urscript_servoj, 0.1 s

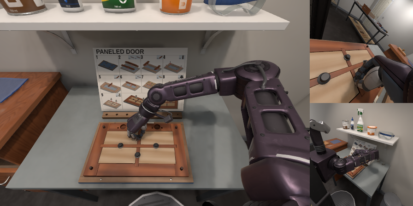R joints 93 34 -111 110 116 -43 -50, 379 7 48, -1 0 -100, -34 94 1, 8, tips 12 27 104, 21 47 106, 6 48 105, -8 36 47, -18 35 43. Torso joints 597. Base. Camera 129 -15 516, 66 -12 -74, -17 -98 0
servoj([1.6247, 0.5914, -1.9375, 1.9272, 2.0175, -0.7471, -0.8790])
rq_move(231)
set_thumb([0.012, 0.027, 0.104])
set_index([0.021, 0.047, 0.106])
set_middle([0.006, 0.048, 0.105])
set_ring([-0.008, 0.036, 0.047])
set_little([-0.018, 0.035, 0.043])
set_torso([0.597])
set_base([0.000, 0.000, 0.0000])

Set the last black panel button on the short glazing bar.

servoj([1.6255, 0.5916, -1.9379, 1.9280, 2.0175, -0.7470, -0.8786])
rq_move(255)
set_thumb([0.013, 0.032, 0.103])
set_index([0.020, 0.044, 0.105])
set_middle([0.006, 0.046, 0.104])
set_ring([-0.009, 0.036, 0.047])
set_base([0.000, 0.000, 0.0001])
